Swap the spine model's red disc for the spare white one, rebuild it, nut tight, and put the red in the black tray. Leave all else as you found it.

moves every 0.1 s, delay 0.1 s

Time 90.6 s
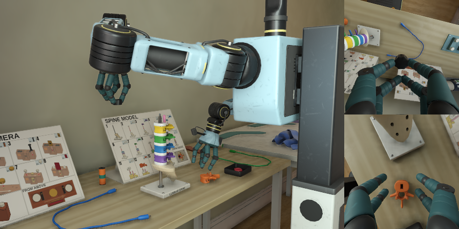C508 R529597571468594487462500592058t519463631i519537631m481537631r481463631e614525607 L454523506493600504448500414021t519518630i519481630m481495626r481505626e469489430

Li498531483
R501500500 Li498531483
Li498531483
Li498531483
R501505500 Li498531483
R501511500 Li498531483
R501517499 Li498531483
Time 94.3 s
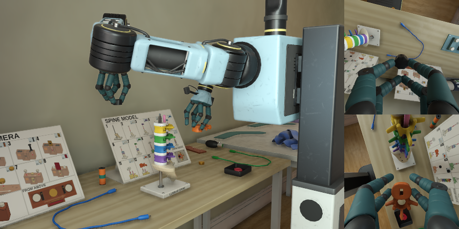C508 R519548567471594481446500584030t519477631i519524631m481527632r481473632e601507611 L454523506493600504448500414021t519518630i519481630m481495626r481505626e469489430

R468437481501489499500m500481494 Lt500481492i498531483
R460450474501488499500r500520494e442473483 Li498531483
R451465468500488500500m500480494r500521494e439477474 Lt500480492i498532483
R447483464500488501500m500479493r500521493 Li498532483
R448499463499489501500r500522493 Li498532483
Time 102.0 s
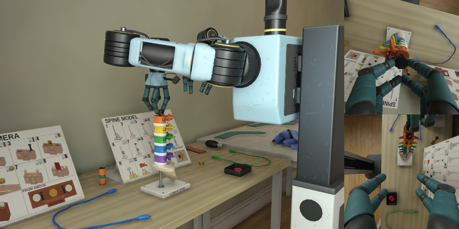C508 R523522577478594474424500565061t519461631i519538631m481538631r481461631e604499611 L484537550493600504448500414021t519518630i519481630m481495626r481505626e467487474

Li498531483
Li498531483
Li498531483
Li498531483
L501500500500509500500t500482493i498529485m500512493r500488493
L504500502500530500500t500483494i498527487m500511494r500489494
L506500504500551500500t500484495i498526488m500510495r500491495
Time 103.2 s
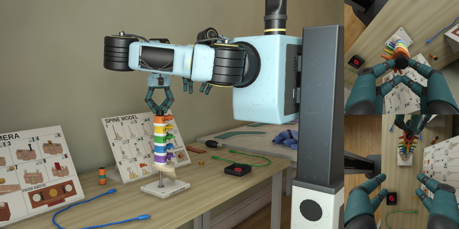C508 R523522578478594474424500565061t519461631i519538631m481538631r481461631e604499611 L488538552501600509400500509021t519519631i519481630m481494626r481506626e467490474

L510500494500571500500i498523490m500507496
L509501492500571499500i498523490
L507501490500570499500i498523490e500503501
L505501489500570499500i498522490r500493497
L503500488500570500500i498522490
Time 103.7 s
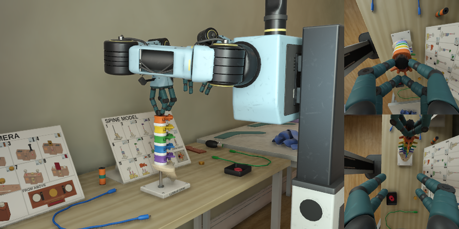C508 R524522578478594474424500565061t519461631i519538631m481538631r481461631e604499611 L492538550508600503459500591021t519519631i519481630m481494626r481506626e467492474

L501500487500570500500i498522490
L499501488500570500500i498522491m500507497
L496501488500570500500i498522491
L494500489500570500500i498522491
L493500490500570500500i498522490
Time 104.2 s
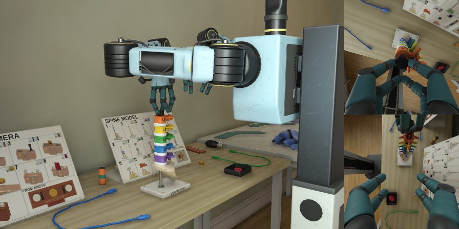C508 R524522578478594474424500565061t519461631i519538631m481538631r481461631e604499611 L492538545507600495559500581021t519519631i519481630m481494626r481506626e467494475

L491501492499570500500i498522491
L490501494499571500500i498522491
L489500496500571500500i498522491
L489500499500570500500i498522491
L490501501500570500500i498522491e501496502
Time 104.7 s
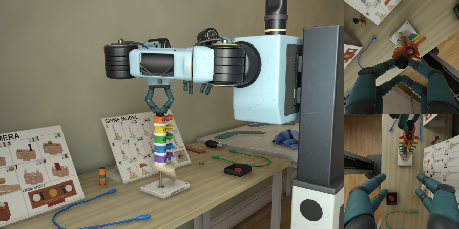C508 R524522578478594474424500565061t519461631i519538631m481538631r481461631e604499611 L488538543500600492599499488021t519519631i519481630m481494626r481506626e467495475

Re500499499 L491501503500570501500i498522491e501496502
L492500505500570501500i498522491
L493500507500570501500i498522490
L495501508500570500500t500485495i498522491
L497501509500571500500i498522490
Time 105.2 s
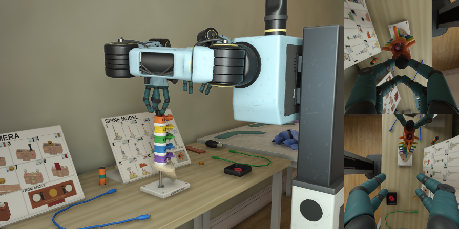C508 R523522577478594474424500565061t519461631i519538631m481538631r481461631e604499611 L484538546493600496548500412021t519519631i519481630m481494626r481506626e467494475

L499501508500562500500t500491497i499514495m500504498r500496498
L500500505500542500500t500499500i500502500m500501500r500499500
L501500502501522500500t500502500i500498500m500498500r500502500
Lt500504500i500497500m500496500r500504500
Lt500506500i500495500m500490501r500510501
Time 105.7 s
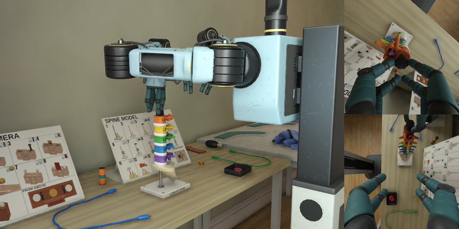C508 R523522578478594474424500565061t519461631i519538631m481538631r481461631e604499611 L484538549492600501481500402025t519521631i519479631m481492627r481508627e467494475

L500500499t500506500i500494500m500488503r500512503
Lt500502500i500498500m500488503r500512503
Lm500491503r500509503
L501499499500498500500m500494502r500506502
L501499496500480500500
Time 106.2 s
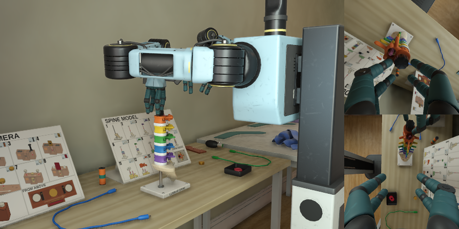C508 R523522577478594474424500565061t519461631i519538631m481538631r481461631e604499611 L484538549492600502481500402034t519525631i519475631m481477631r481523631e467495475

L501499492500456500500
L502500490500437500500r500502500
L504500489499429500500m500499500
L506500489499427500500r500501500e501494502
L508499491499426500500e501487500
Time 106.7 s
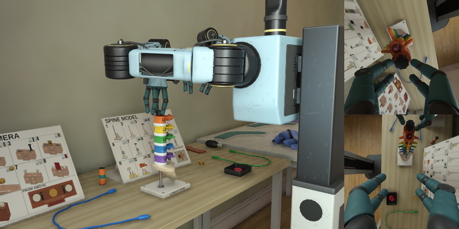C508 R523522577478594474424500565061t519461631i519538631m481538631r481461631e604499611 L485538545494600495561500421034t519525631i519475631m481476631r481525631e467494475

L510499493500425501500e501487500
L511499495500425500500e501491500
L511499497500426500500e500497499
L511500499500426500500
L511499502500426500500
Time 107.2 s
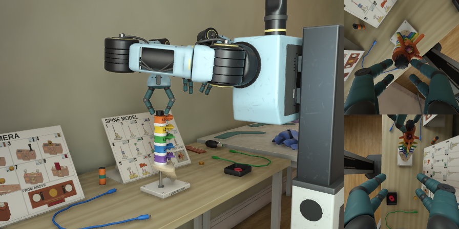C508 R523522577478594474424500565061t519461631i519538631m481538631r481461631e604499611 L489538543502600491598500520034t519525631i519475631m481475631r481525631e467491475

L510500504500426500500
L508499506500426500500
L507499508500426500500
L505499509500425500500e501493500
L502500510500425500500
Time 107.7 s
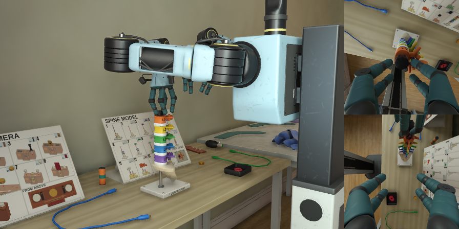C508 R523522577478594474424500565061t519461631i519538631m481538631r481461631e604499611 L492538547508600498525500597034t519525631i519475631m481475631r481525631e467490475

L500500509500426500500
L498499509500426500500
L495499508500426500500
L493499507500426500500
L492499505500426500500
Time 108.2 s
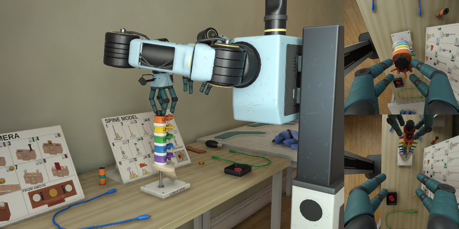C508 R523522577478594474424500565061t519461631i519538631m481538631r481461631e604499611 L491538551506600506424500565034t519525631i519475631m481475631r481525631e467487474

L491500503500426500500
L490500501500425500500
L489499499500425500500e502489499
L490499496500426501500
L491499494500427501500t500497500i500503500m500503500r500497500
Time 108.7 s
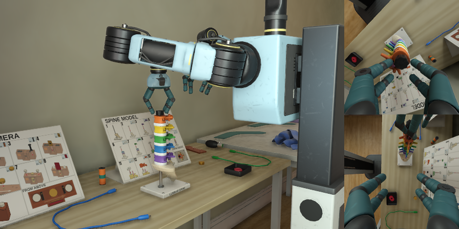C508 R523522577478594474424500565061t519461631i519538631m481538631r481461631e604499611 L486538552497600508408500461034t519525631i519475631m481475631r481525631e468483474

L494500493500440500500t500495500i500504500m500505500r500495500
L496500494500456500500t500495500i500504500m500505500
L498500496500475500500t500495500i500504500m500505500r500495500
Lt500495500i500501500m500505500r500495500
Lt500498499i500503499m500503499r500498499
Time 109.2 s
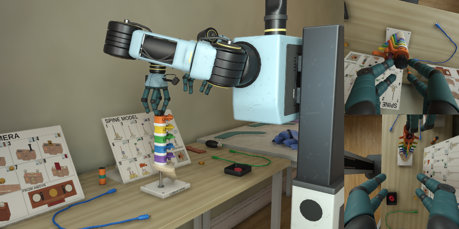C508 R523522577478594474424500565061t519461631i519538631m481538631r481461631e604499611 L484538550493600504448500415025t519519631i519478631m481482631r481519631e468481474

L501499499500501500500t500495498i500509497m500507497r500493497
L503499501500519500500t500491496i500516495m500512495r500488495
L505499504500542500500t500490496i500517494m500512495r500488495
L508499505501559500500t500490497i500517495m500510497r500491497
L510499504501567500500m500505499
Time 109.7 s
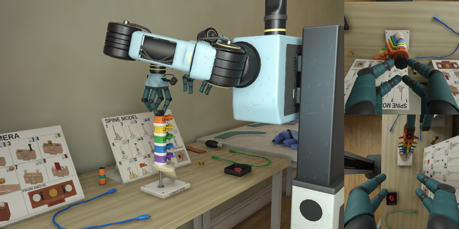C508 R523522578478594474424500565061t519461631i519538631m481538631r481461631e604499611 L485538551495600507420500441022t519518630i519480631m481494626r481507626e468483474

L511499502500570500500m500503499
L511499500500570500500e499506501
L511499498500570500500
L511499495500570500500
L510500493500571500500
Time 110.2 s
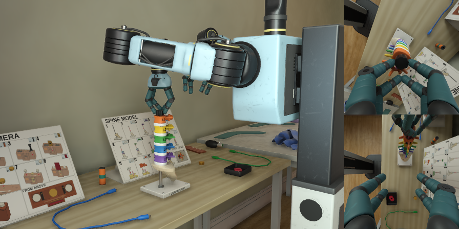C508 R523522578478594474424500565061t519461631i519538631m481538631r481461631e604499611 L490538552503600508408500540022t519519631i519480631m481494627r481507627e467486474

L508499492500571500500
L507499490500570500500
L505499489500570500500
L503500488500570500500
L500499488500570499500e500503501
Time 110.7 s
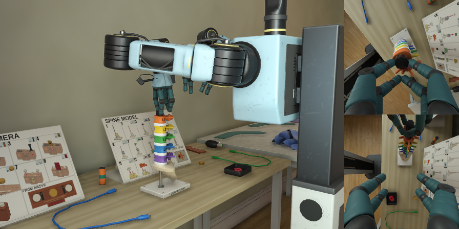C508 R523522578478594474424500565061t519461631i519538631m481538631r481461631e604499611 L493538548508600501490500599022t519519631i519481631m481494627r481507627e467489474

L498499488500570499500
L496499489500570500500
L494500490500570500500
L493500491500571500500
L491499493500571500500
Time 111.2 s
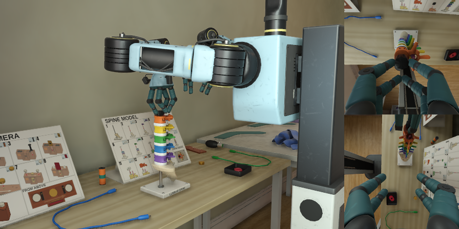C508 R524522578478594474424500565061t519461631i519538631m481538631r481461631e604499611 L491538544505600493581500558022t519519631i519481631m481494627r481507627e467491475

L490499495500570500500
L490500498500570500500e500499500
L490500500500570500500
L491499502500570500500
L491499504500570500500
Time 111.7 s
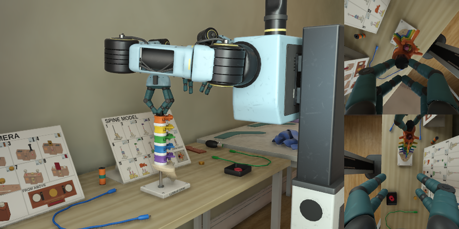C508 R523522577478594474424500565061t519461631i519538631m481538631r481461631e604499611 L486538544496600492591500458022t519519631i519481631m481494627r481507627e467491475

L493499506500571500500
L494500507500571500500
L497499508500570500500
L498499509500569500500t500490497i500513495r500497499
L500499506501553500500t500496499i500506499m500501500r500499500
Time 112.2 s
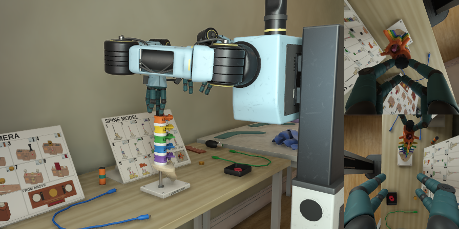C508 R523522578478594474424500565061t519461631i519538631m481538631r481461631e604499611 L484538547491600499508499400022t519519631i519481631m481494627r481507627e467492475

L500499503501531500500t500501500i500499500m500499500r500501500
L501499501500513500500t500503500i500497500m500497500r500503500
Lt500505500i500496499m500495500r500505500
L501500499t500506500i500495499m500488502r500511502
Lt500503500i500498500m500487503r500512503
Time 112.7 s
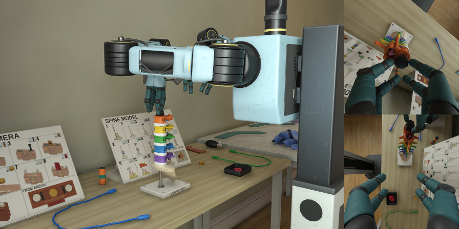C508 R523522578478594474424500565061t519461631i519538631m481538631r481461631e604499611 L484538549491600501481500402032t519524631i519476631m481488628r481513628e467493475

Lm500488503r500511503
Lr500507502
L500500498500491500500m500495501r500505501
L500500494500468500500
L501500491500446500500e500497499
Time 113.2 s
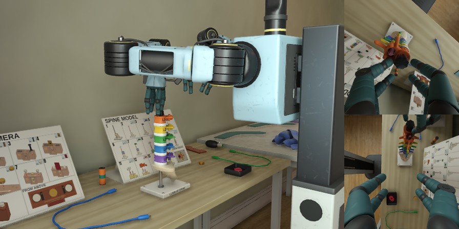C508 R523522577478594474424500565061t519461631i519538631m481538631r481461631e604499611 L483538548491600500493500400034t519525631i519475631m481476631r481524631e467493475

L503499489500432500500e500496499
L505499489500427500500e500497499
L507499490500426500500e500499500
L509500492500426500500e500500500
L510500494500426500500e500500500
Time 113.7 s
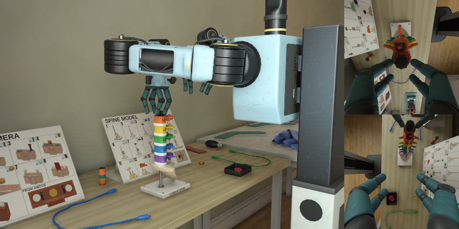C508 R523522577478594474424500565061t519461631i519538631m481538631r481461631e604499611 L486538544496600493584500445034t519525631i519475631m481475631r481525631e467491475

L511500496499426500500e501498502
L511500498499426500500
L511500501500426500500
L511499503500425500500
L509499505500425500500
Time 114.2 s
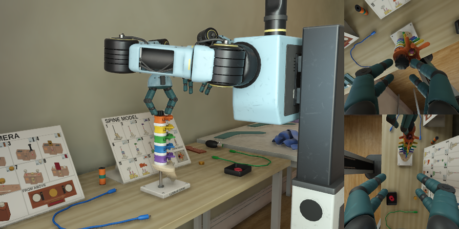C508 R523522578478594474424500565061t519461631i519538631m481538631r481461631e604499611 L490538544505600493586500551034t519525631i519475631m481475631r481525631e467491475

L508499507500426500500
L506500508500426500500
L504500509500426500500
L501499510500426500500e501492500
L498499510500426500500
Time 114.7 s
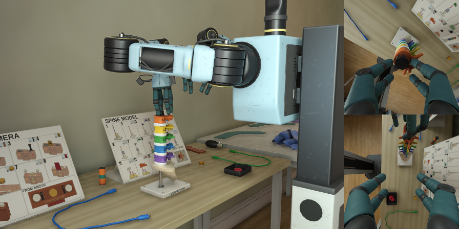C508 R523522577478594474424500565061t519461631i519538631m481538631r481461631e604499611 L493538548509600501492500600034t519525631i519475631m481475631r481525631e467490474

L496499509500426500500
L495499507500426500500
L493500506500425500500
L491499504500425500500
L490499502500426500500
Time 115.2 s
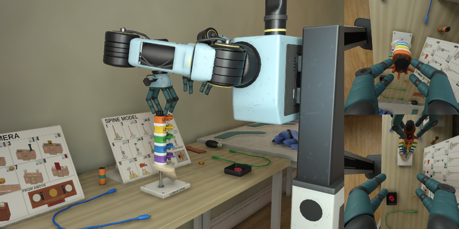C508 R523522577478594474424500565061t519461631i519538631m481538631r481461631e604499611 L490538551504600507412500547034t519525631i519475631m481475631r481525631e467487474

L490500499500426500500
L490500497500426500500e502490500
L491500495500426500500
L492499494500432500500t499495500i500505500m500504500r500496500
L495499494500448500500
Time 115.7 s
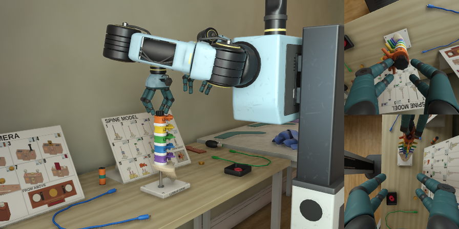C508 R523522577478594474424500565061t519461631i519538631m481538631r481461631e604499611 L485538551495600506425500434032t519524631i519476631m481476631r481524631e468483473

L497499495500466500500t500495500i500505500m500504500r500496500
L499499497500482501500t500495500i500501500m500504501r500496501
Lm500504501r500496501
Lt500499500i500502499m500502500r500498500
L501500500500509500500t500496498i500509497m500505498r500495498
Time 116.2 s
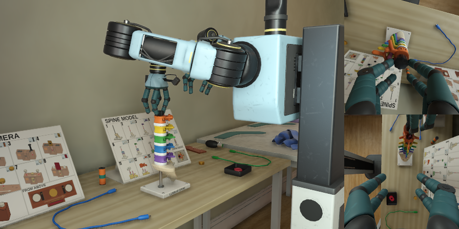C508 R523522577478594474424500565061t519461631i519538631m481538631r481461631e604499611 L484538550492600504449500414025t518519632i519478631m481482631r481518631e468482474

L504500503500531499500t500492497i500515496m500510496r500490496
L506500505500552499500t500489496i500519494m500514494r500486494
L508499504500564500500
L510499503501569500500t500488496
L511499501501570500500m500503499r500497499
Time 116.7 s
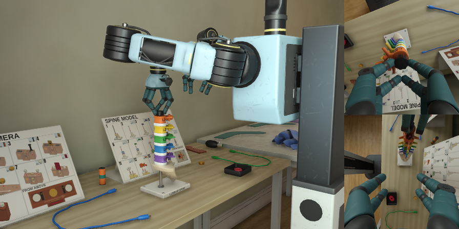C508 R523522578478594474424500565061t519461631i519538631m481538631r481461631e604499611 L486538552497600507409500458022t518518631i519480631m481493626r481507626e468484474

L511499499500570500500e499506501
L511499496500570500500e499506500
L511499495500570500500e499506500
L509499492500571500500e499507501
L508499491500571500500e499507501
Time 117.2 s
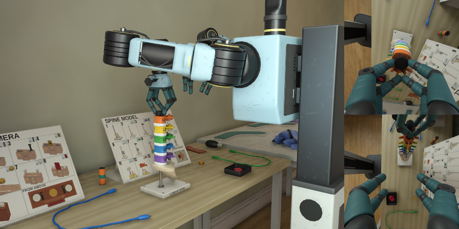C508 R523522578478594474424500565061t519461631i519538631m481538631r481461631e604499611 L491538551506600506425500567022t518518631i519480631m481493627r481507627e467487474

L506499489500570500500e500506503
L504500488500570500500e500505502
L502499488500570500500
L500499488500570500500
L497499488500570500500
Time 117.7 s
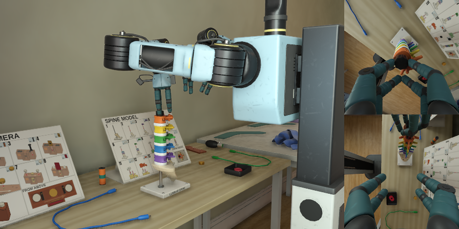C508 R524522578478594474424500565061t519461631i519538631m481538631r481461631e604499611 L493538547508600498521500598022t519519631i519480631m481493627r481507627e467490474

L495500489500570500500
L493499490500570500500
L492499492500570500500
L491499493500570500500
L490500496500571500500
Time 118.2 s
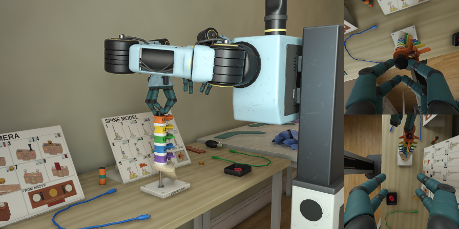C508 R524522578478594474424500565061t519461631i519538631m481538631r481461631e604499611 L490538543503600492595500530022t519519631i519480631m481493627r481507627e467492475

L489499498500571500500e500499500
L490499500500570500500e500499500
L490499502500570500500e500499500
L491500504500570500500e500500500
L493499506500570500500
